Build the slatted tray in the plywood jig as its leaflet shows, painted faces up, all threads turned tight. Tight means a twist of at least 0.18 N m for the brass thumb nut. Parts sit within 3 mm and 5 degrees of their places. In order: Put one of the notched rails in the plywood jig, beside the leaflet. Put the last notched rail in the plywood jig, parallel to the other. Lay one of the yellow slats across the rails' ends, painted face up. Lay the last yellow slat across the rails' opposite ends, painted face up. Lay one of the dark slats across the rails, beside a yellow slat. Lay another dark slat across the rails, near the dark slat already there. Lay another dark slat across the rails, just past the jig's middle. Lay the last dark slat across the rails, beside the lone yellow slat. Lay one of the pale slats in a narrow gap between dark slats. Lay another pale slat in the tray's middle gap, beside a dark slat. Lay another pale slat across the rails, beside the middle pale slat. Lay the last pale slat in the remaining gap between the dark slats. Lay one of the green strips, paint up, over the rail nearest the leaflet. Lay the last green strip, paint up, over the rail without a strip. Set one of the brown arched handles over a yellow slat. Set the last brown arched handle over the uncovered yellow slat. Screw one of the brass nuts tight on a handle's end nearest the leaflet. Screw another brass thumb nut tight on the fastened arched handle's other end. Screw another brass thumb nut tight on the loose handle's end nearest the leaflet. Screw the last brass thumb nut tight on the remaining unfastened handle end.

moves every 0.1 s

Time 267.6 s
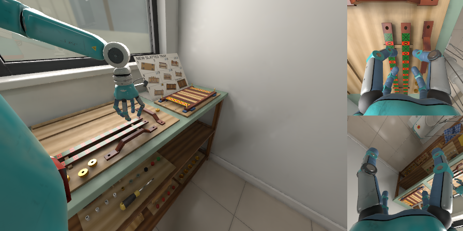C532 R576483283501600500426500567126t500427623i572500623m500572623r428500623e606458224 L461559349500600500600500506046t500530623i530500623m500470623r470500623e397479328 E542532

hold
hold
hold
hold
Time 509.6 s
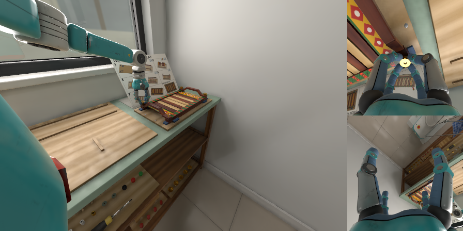C532 R576483283500600500426500567126t500427623i572500623m500572623r428500623e606458224 L462566394500600500460500408020t500516623i516500623m500483623r483500623e421490338 E542532

L499498499501466500500t500503500i503500500m500497500
L499499499501460501500r498500500
L499499500500457501500t500502500i502500500r498500500e501505498
L500499500500457500500i502500500m500499500r498500500
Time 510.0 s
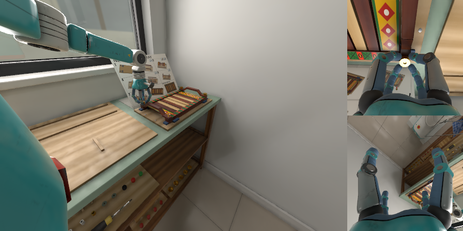C532 R576483283500600500426500567126t500427623i572500623m500572623r428500623e606458224 L462566394500600500519500402026t500520623i519500623m500480623r480500623e421491338 E542532

L500499499501457500500t500501500i502500500m500498500
L499498499501459500500t500501500
L499498499500474500500
L499499499500491500500r499500500
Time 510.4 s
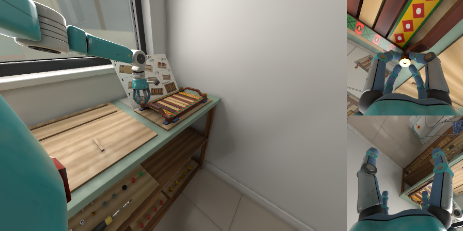C532 R576483283500600500426500567126t500427623i572500623m500572623r428500623e606458224 L462566394500600500566500425029t500521623i521500623m500479623r479500623e421492337 E542532

hold
hold
L499498500500501500500t500497500i496500500m500503500r504500500
L499498500500502500500t500496500
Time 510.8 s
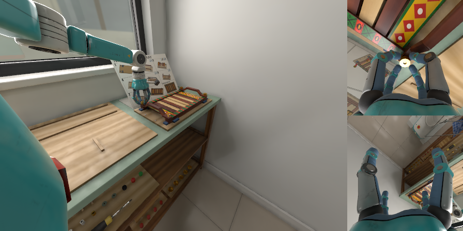C532 R576483283500600500426500567126t500427623i572500623m500572623r428500623e606458224 L462566394500600500567500426028t500521623i521500623m500479623r479500623e421492337 E542532

L500498499500503500500t500496500i496500500m500504500r504500500
L500499499500505500500t500496500i495500500m500504500r504500500
L499499499500508500500t500496500m500504500r504500500
L499499499500511500500t500499500i499500500m500504500r505500500
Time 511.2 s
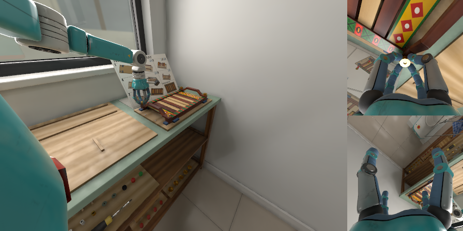C532 R576483283500600500426500567126t500427623i572500623m500572623r428500623e606458224 L462566394500600500561500421020t500516623i517500623m500483623r483500623e421492337 E542532

L499499499500515500500t500496498i494500497m500505498r506500497
L500499500500519500500t500488494i481500490m500517491r517500491
L500499500500521500500t500480488i471500481m500526482r526500482
L500499500500521500500t500479486i469500478m500529479r529500479
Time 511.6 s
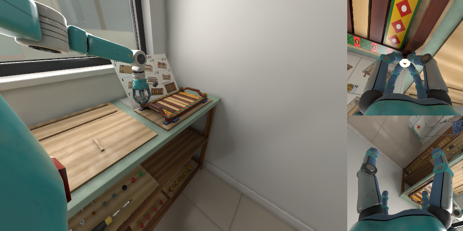C532 R576483283500600500426500567126t500427623i572500623m500572623r428500623e606458224 L462566394500600500539500408017t500515623i515500623m500484622r485500623e421492337 E542532

L499499500500521500500t500480487i471500479m500528480
L499498499500521499500t500482489i474500482m500525484r526500483
L499498499500521499500t500480488i471500480m500527482r528500480
L500498499500520500500
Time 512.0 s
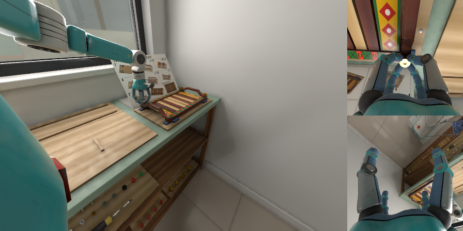C532 R576483283500600500426500567126t500427623i572500623m500572623r428500623e606458224 L462566394500600500513500401016t500514622i515500622m500485622r485500622e421492337 E542532

L500498499500515500500
L500498500500510500500
L500498500500508500500
L500498499500508500500
